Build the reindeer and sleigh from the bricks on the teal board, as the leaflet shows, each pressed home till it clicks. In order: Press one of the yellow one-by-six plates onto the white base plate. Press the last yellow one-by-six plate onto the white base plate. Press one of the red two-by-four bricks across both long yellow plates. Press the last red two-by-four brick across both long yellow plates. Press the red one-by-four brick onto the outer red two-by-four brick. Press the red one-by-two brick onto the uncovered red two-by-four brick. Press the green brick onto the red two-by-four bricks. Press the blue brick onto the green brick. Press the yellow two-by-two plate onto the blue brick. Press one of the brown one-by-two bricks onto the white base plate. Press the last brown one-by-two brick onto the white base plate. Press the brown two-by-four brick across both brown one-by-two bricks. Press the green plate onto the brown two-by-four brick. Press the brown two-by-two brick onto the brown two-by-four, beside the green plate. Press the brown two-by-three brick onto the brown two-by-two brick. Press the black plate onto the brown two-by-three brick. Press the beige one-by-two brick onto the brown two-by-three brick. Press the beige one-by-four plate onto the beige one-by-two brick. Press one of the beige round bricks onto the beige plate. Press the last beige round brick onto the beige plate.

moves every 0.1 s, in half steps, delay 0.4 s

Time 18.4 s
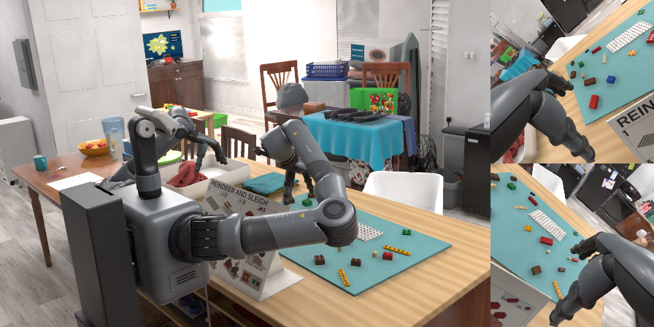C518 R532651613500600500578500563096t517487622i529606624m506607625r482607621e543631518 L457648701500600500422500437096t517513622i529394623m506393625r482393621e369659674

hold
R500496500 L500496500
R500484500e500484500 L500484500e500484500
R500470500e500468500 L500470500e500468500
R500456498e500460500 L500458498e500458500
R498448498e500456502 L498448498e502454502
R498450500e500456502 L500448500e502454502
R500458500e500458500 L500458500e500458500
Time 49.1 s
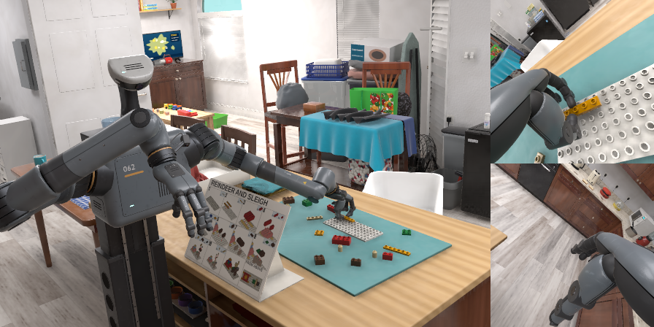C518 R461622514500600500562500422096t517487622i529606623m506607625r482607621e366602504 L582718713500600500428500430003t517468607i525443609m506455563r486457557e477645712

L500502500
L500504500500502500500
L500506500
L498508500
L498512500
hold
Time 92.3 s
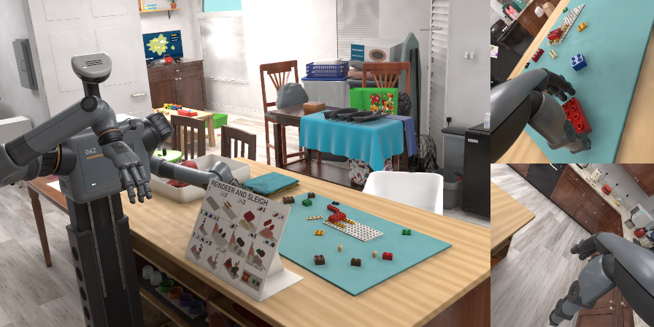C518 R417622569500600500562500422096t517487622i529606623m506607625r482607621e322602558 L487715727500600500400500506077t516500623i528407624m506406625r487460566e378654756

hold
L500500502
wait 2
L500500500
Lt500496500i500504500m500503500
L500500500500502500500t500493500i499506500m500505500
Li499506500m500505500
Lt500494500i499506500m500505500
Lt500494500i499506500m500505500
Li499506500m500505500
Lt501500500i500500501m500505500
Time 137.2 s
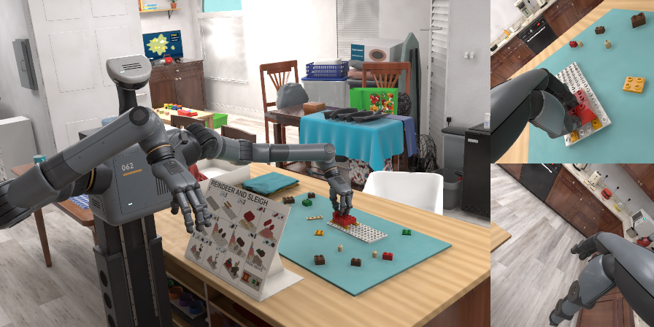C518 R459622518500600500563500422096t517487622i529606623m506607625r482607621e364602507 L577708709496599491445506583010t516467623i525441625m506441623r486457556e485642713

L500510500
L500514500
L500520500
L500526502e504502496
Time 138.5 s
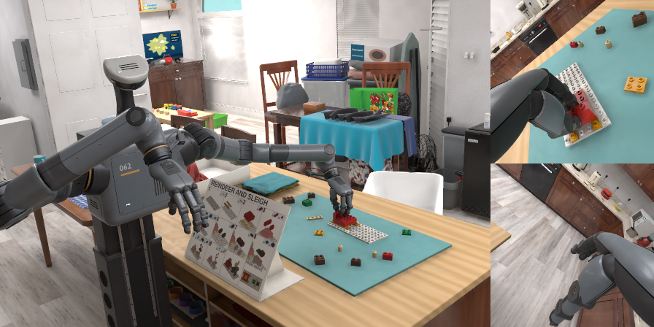C518 R458622518501600501563500422096t517487622i529606623m506607625r482607621e364602507 L577708709498599490445507583010t516468623i524442625m506441623r486457556e486643712

hold
hold
L500502500
L500496500
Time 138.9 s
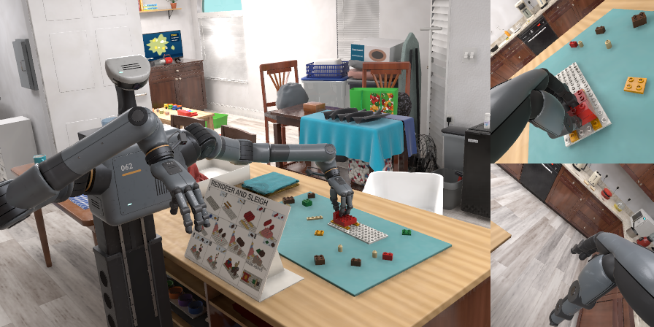C518 R459622518500600500563500422096t517487622i529606623m506607625r482607621e364602507 L577708709497599491445506583010t516467623i525442625m506441623r486457556e485642713

L502496498
L502496496500502500500
hold
L500500498
L500504500
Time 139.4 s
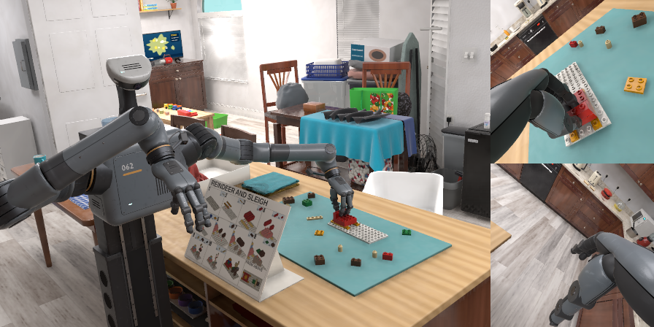C518 R460622518500600500563500422096t517487622i529606623m506607625r482607621e364602507 L577708709496599491445506583010t516467623i525441625m506441623r486457556e485642713

L500508500
L500510500
L500514500
L500520502
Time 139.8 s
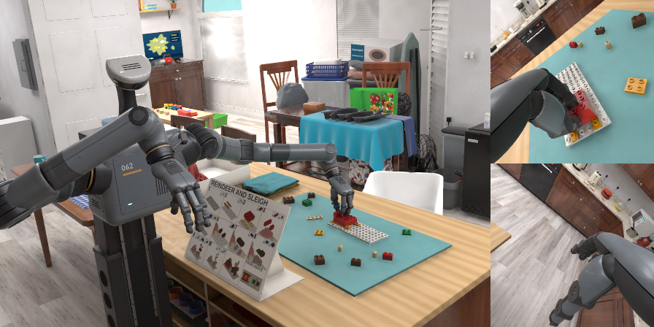C518 R459622518500600500563500422096t517487622i529606623m506607625r482607621e364602507 L577708708496600491445506584010t516467623i525441625m506441623r486457556e486642713

L500524502500500502500
L500530502
L500534502
hold
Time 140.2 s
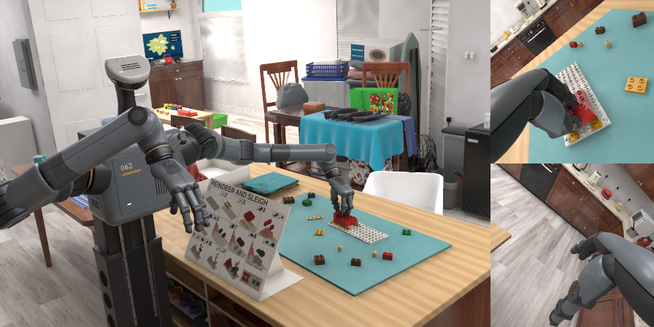C518 R459622518500600501563500422096t517487622i529606623m506607625r482607621e364602507 L577708708497600491445506583010t516467623i525442625m506441623r486457556e486642712

hold
L500528502
L500522502
L500514502
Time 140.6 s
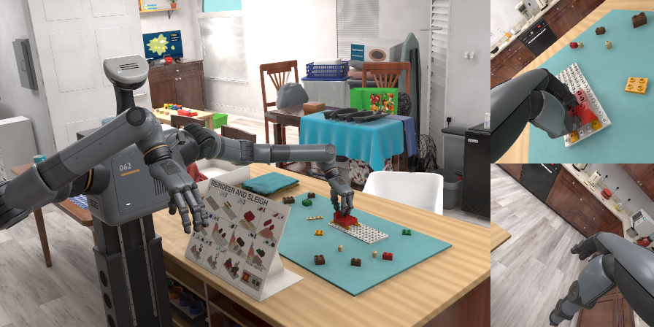C518 R458622518501600501563500422096t517487622i529606623m506607625r482607621e364602507 L577708708498599490445507583010t516468623i524442625m506441623r486457556e487643712

L500510500
L500508502
hold
hold
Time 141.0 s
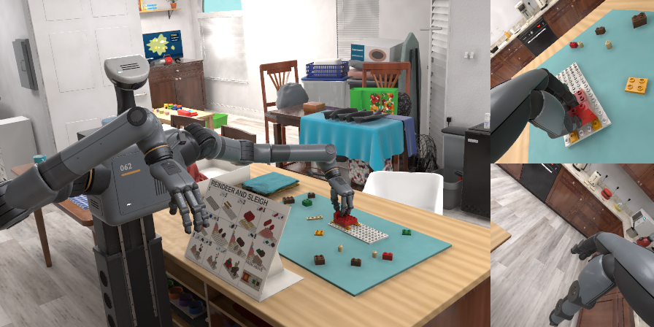C518 R459622518500600501563500422096t517487622i529606623m506607625r482607621e364602507 L577708708497599490445507583010t516468623i524442625m506441623r486457556e487643712

L500508500
hold
L500502500
L502498500
L502498498
L502498496
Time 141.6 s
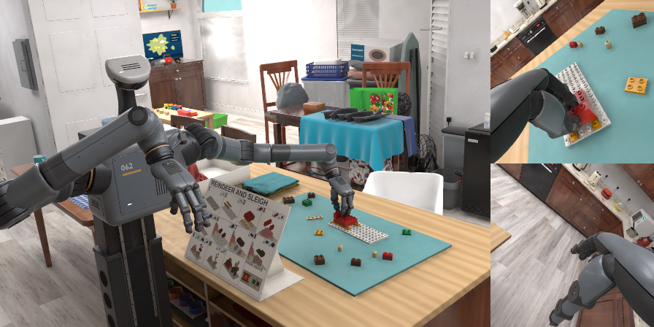C518 R459622518500600500563500422096t517487622i529606623m506607625r482607621e364602507 L577708708496599490445506584010t516467623i525442625m506441623r486457556e486643712

L502500496
hold
L500504500
L500506500
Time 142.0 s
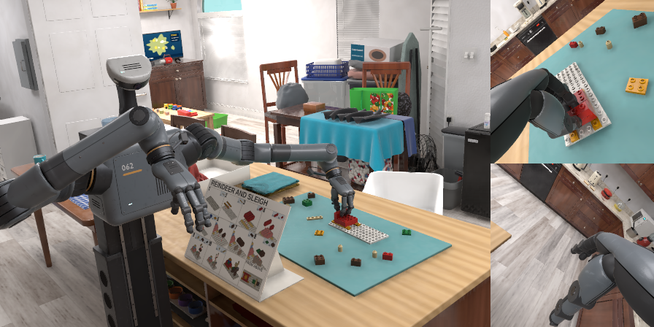C518 R459622518500600500563500422096t517487622i529606623m506607625r482607621e364602507 L578708708496599491445506584010t516467623i525442625m506441623r486457556e486642713

L500510500
L500516500
L500520500
L500526502
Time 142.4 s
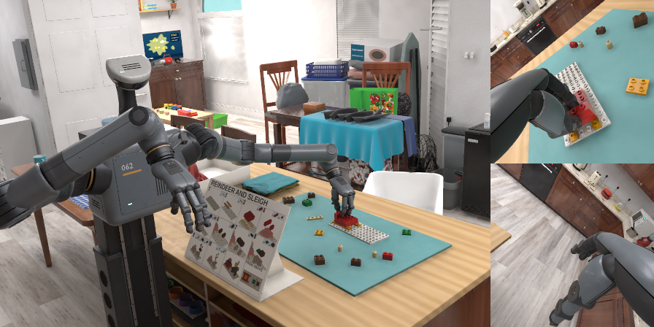C518 R459622518500600500563500422096t517487622i529606623m506607625r482607621e364602507 L578708708496599491445506583010t516467623i525442625m506441623r486457556e487643712

L500532502
L500536502
hold
L500536502
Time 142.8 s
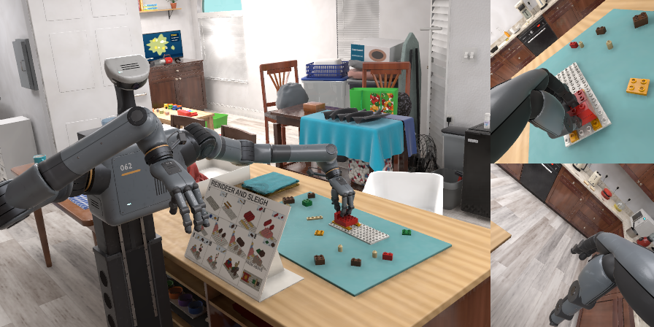C518 R458622518500600501563500422096t517487622i529606623m506607625r482607621e364602507 L578708708497599490445507583010t516468623i524442625m506441623r486457556e487643712

L500530502
L500522502
L500516502
L500510502
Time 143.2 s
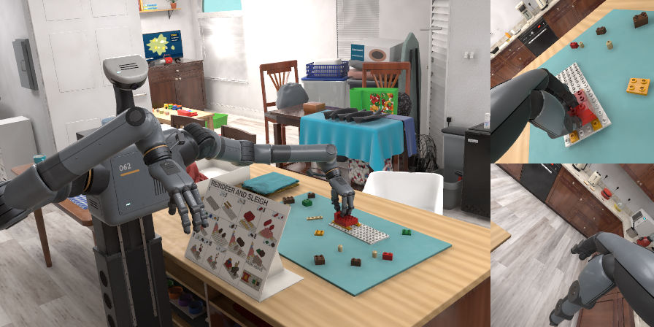C518 R458622518501600501563500422096t517487622i529606623m506607625r482607621e364602507 L578708708498599490445507583010t516468623i524442624m506441623r486457556e488643711

hold
hold
hold
hold
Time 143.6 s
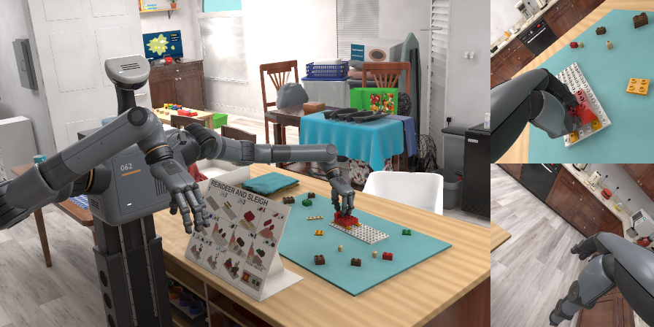C518 R459622518500600500563500422096t517487622i529606623m506607625r482607621e364602507 L578708708496599490445506583010t516468623i524442625m506441623r486457556e487643712

L500514500
L500518500
L500524500e504500496
L500530500
L500534502
L500540502
L500546502
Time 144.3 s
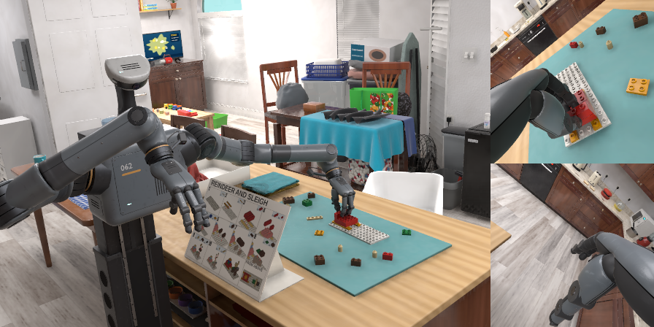C518 R459622518500600501563500422096t517487622i529606623m506607625r482607621e364602507 L578708708497599490445506583010t516468623i524442625m506441623r486457556e487642712

L498552504
L498556504
L498558504
L498556504
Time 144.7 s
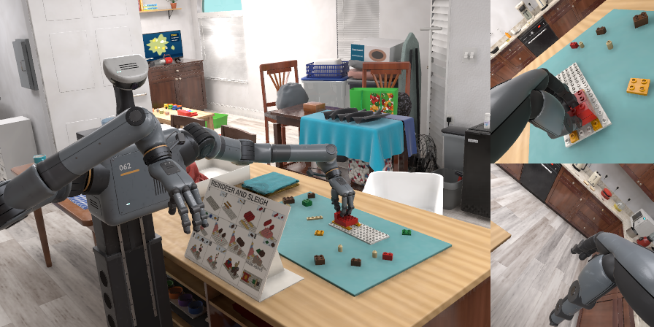C518 R458622518501600501563500422096t517487622i529606623m506607625r482607621e364602507 L578708708498599490445507583010t515468623i524442624m506441623r486457556e488642711

L498544504
L497530506
L500518504
L500508502
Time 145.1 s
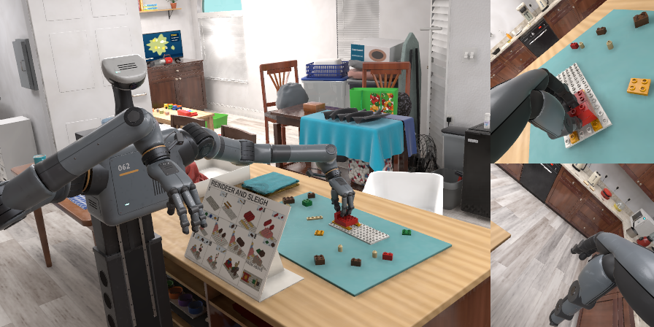C518 R457622518501600501563500422096t517487622i529606623m506607625r482607621e364602507 L578709707499599490445508583010t515469624i524443624m506442623r486457556e488643711

L500506502
L500506500
hold
hold
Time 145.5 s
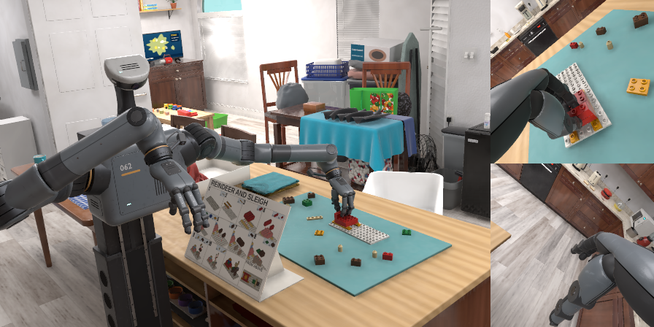C518 R459622518500600501563500422096t517487622i529606623m506607625r482607621e364602507 L578708707497599490445507583010t515469624i524443624m506442623r486457556e487643712

L500502500t502485496i499508498m500505498
L500500500t500501500i500501500m500501500
Li500499500m500499500
L500498500t500501500i500498500m500498500
L500484500504500498500t500501500i500498500m500498500
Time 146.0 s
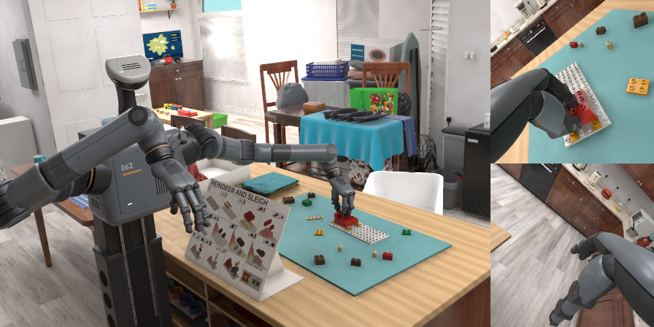C518 R459622518500600500563500422096t517487622i529606623m506607625r482607621e364602507 L578708708496599490445506583010t515468623i524442625m506441623r486457556e487642712

L500464498508500497500t500502500i500497500m500497500
L498444498513500495500t501505499i501493499m500495500r500502504
L498434498515500493500t501503500m500496501r500503506
L498456496t501501500m500497501r500502508e484472519
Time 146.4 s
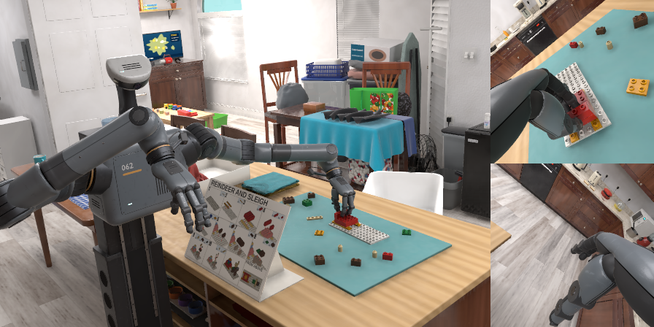C518 R459622518500600500563500422096t517487622i529606623m506607625r482607621e364602507 L578708708496600491445505584015t515471624i525440625m506439623r486457556e487642712

L500486498
Lm500499500r500500504
hold
Lr500500502
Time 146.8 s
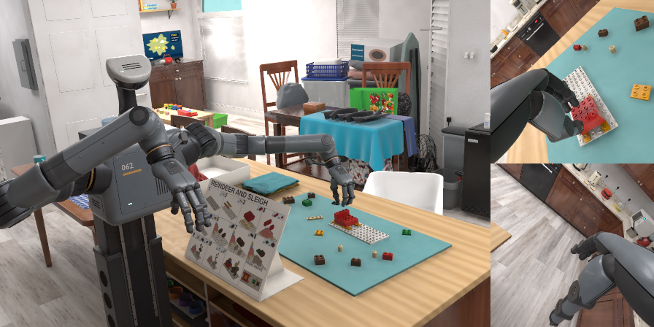C518 R459622518500600500563500422096t517487622i529606623m506607625r482607621e364602507 L578695707500600500445500584024t516474624i525433624m506434624r487460562e481635718

hold
Lt505498500i500496501m500499501
Lt528487498i502478501m500487504r500501506
Lt546467486i505453493m500465504r500491533
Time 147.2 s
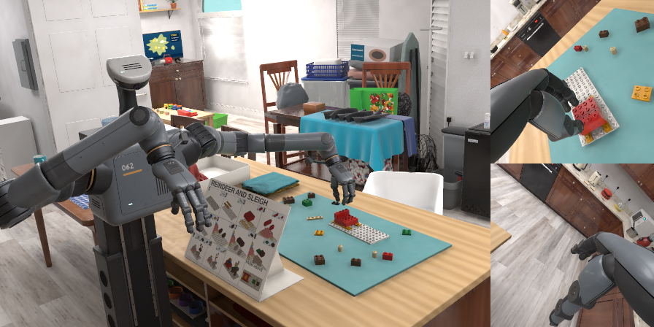C518 R460622518500600500563500422096t517487622i529606623m506607625r482607621e364602507 L578695708500600500445500584024t516474624i525433624m506433624r487460566e481635718

Lt545451470i506439478m500435490r497450552
Lt520443458i505454476m500436478r492407529
Lt494454464m500459479r492408494
Li501491492r495446476
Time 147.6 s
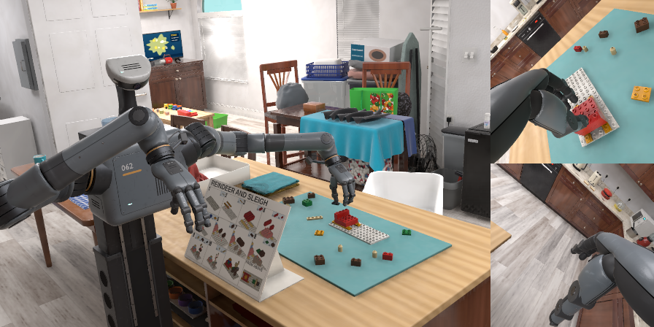C518 R459622518500600500563500422096t517487622i529606623m506607625r482607621e364602507 L578695707500600500445500584029t536467623i527418626m506425628r487461572e481635718

Lt492492495i500497498m500498498
Lt495502505i499505505m500521513r501506505
Lt493511513i498518515m500576512r505552520
Lt485516515i497522516m500600474r508593496
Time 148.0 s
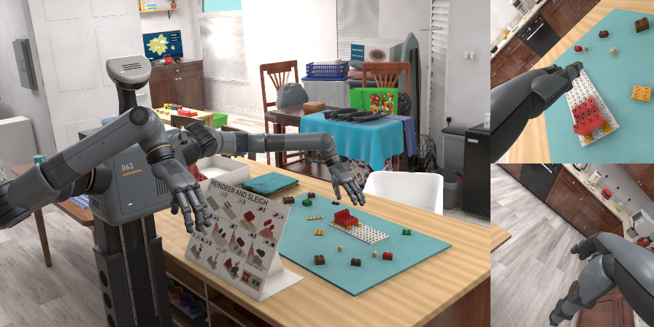C518 R459622518500600500563500422096t517487622i529606623m506607625r482607621e364602507 L578695707500600500445500584026t563401576i533362601m506354608r479359602e481635718

Lt479519514i498517511m500574442r507588453
Lt484513507i499510505r503547442
Lt490507502i499508504r500510465
Lt496503500m500500494
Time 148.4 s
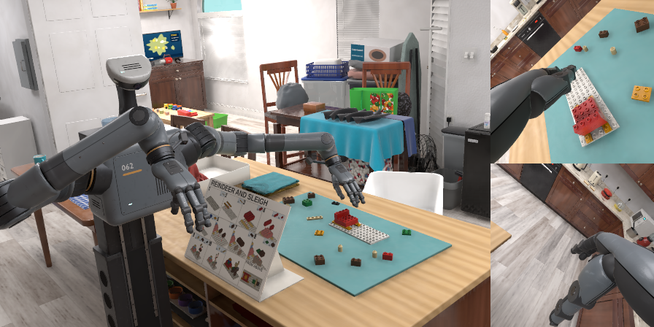C518 R459622518500600500563500422096t517487622i529606623m506607625r482607621e364602507 L578695707500600500445500584000t556406585i531373611m506409625r482394621e481635718

Lr500499494
L498494504504494502500
L491486509508486505500
L485484515510478505500
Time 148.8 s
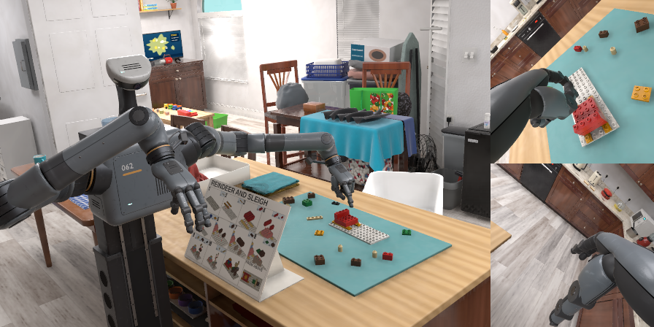C518 R459622518500600500563500422096t517487622i529606623m506607625r482607621e364602507 L578695707500600500445500584000t537421594i530388620m506460566r487464564e481635718

L478486518509472507500
L476492522509470509500e467500511
L476496524509470509500e469512507
L475502526507470507500e467520505
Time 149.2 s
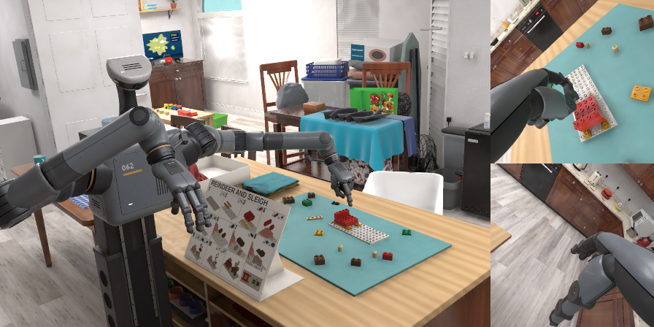C518 R460622518500600500563500422096t517487622i529606623m506607625r482607621e364602507 L576693709497600505437494578000t536423594i529390621m506460565r487463560e478632721

L475506526504470504500e464530501
L480508520500474500500e468532497
L485512515500480500500e476530494
L491512509500486500500
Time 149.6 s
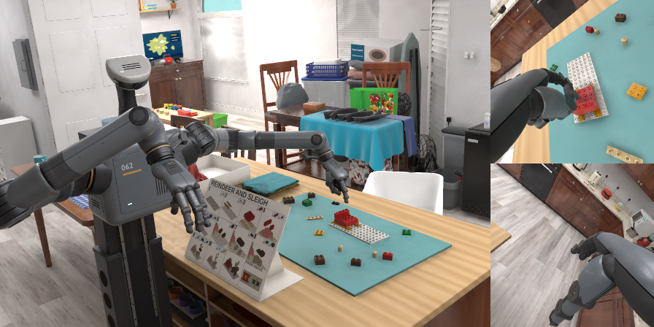C518 R459622518500600500563500422096t517487622i529606623m506607625r482607621e364602507 L571692714489599509423486563000t536423594i529390621m506460565r487463559e472632722

hold
hold
hold
hold
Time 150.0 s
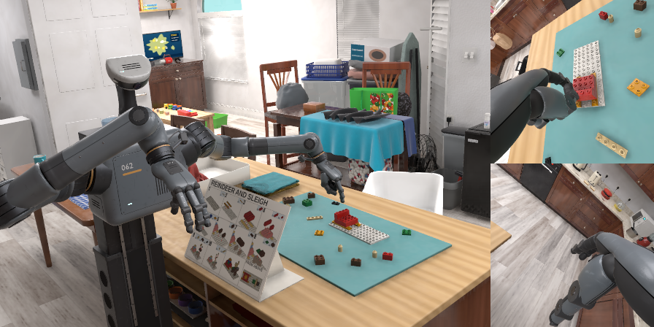C518 R459622518500600500563500422096t517487622i529606623m506607625r482607621e364602507 L567694718487599507413485547000t536423594i529390621m506460565r487463559e465640722

L496506500
L496512498
L498520498
L498526500
L498526500
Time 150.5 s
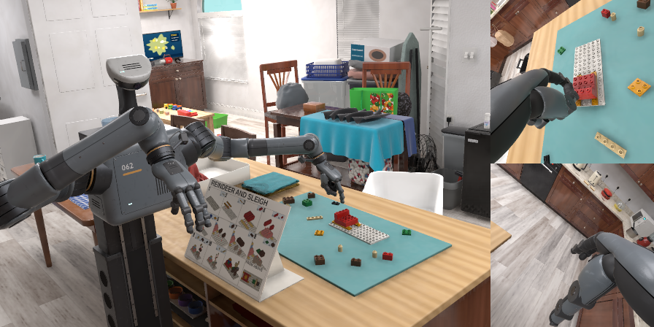C518 R459622518500600500563500422096t517487622i529606623m506607625r482607621e364602507 L567695718487599507413485547000t536423594i529390621m506460565r487463559e465640722

L500520500
L500510500
hold
hold
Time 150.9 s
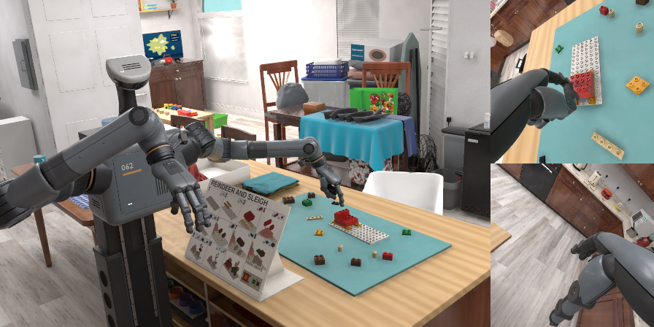C518 R459622518500600500563500422096t517487622i529606623m506607625r482607621e364602507 L566699718487599507413485547000t536423594i529390621m506460565r487463559e464642721

hold
L500502500
L500506500
L500510500
L500512500
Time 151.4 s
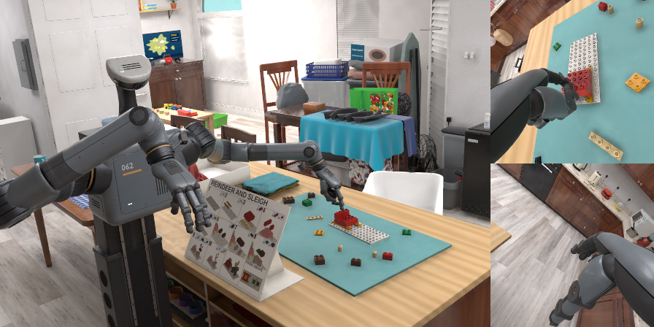C518 R459622518500600500563500422096t517487622i529606623m506607625r482607621e364602507 L567701718487599507413485547000t536423594i529390621m506460565r487463559e464642721

L498514500
L498516502
L498516502
L498518502i500501500
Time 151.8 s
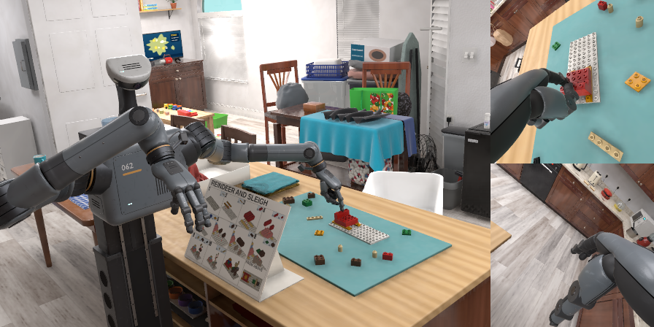C518 R459622518500600500563500422096t517487622i529606623m506607625r482607621e364602507 L567703718487599507413486547000t536423594i530390621m506460565r487463559e465643720

hold
L500518504i500502501
L500520504i500503501
hold
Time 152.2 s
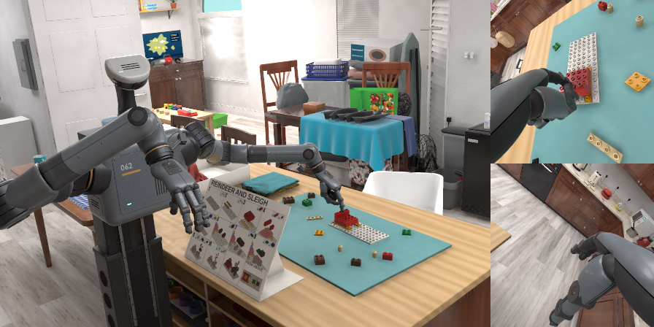C518 R459622518500600501563500422096t517487622i529606623m506607625r482607621e364602507 L567704718489599506413487547000t536423594i530389620m506460565r487463559e464644720

L500516504
L498518504
L497520506i500504502
hold
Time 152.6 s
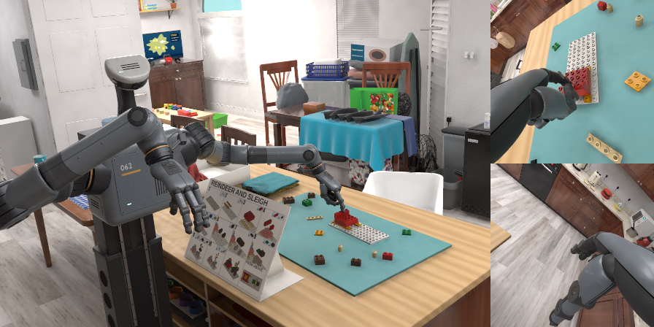C518 R459622518500600501563500422096t517487622i529606623m506607625r482607621e364602507 L567705717489599506413488547000t536423594i530387619m506460565r487463559e464644720

L498520504
L498522504
Li499505503
Li499506503
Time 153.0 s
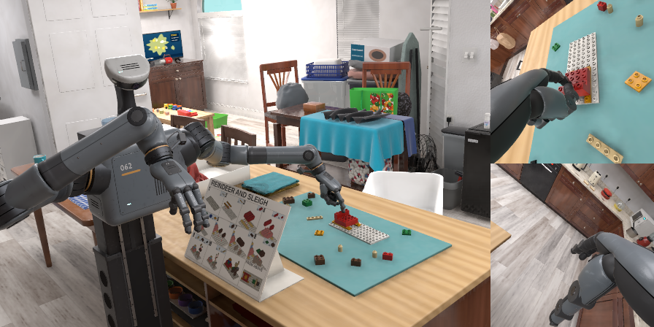C518 R459622518500600501563500422096t517487622i529606623m506607625r482607621e364602507 L567705717490599506413489547000t536423594i530387619m506460565r487463559e464645719

Li499507503
L500522504
Li499508503
L497520506i499508503
